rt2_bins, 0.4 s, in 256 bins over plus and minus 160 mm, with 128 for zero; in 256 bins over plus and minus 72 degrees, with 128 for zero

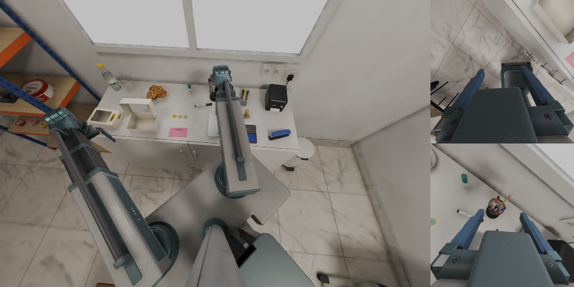R 560 -515 1121, 58 -40 -71, -30 -92 26, 80. L 620 196 1051, 0 0 -100, 4 -100 0, 80. Camera 9 -40 1729, 33 -28 -90, -64 -76 0

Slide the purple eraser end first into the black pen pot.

1 128 128 128 128 128 128 0 128 128 128 128 128 128 0
